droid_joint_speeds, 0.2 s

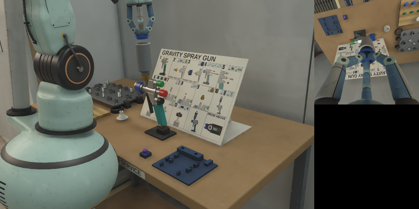R joints -10 -17 118 -2 70 -39, 288 46 1148, 1 0 -100, 65 76 0, 7, tips 0 -11 146, 10 6 146, -10 6 146. Torso joints 260. Base. Camera -369 -746 1268, 62 70 -35, 73 -68 -7

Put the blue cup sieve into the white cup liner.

[0.00, 0.01, 0.04, 0.00, -0.06, 0.00, 1.00, 0.000, 0.000, 0.000, 0.000, 0.000, 0.000, 0.000, 0.000, 0.000, 0.000, 0.000, 0.000, 0.00]
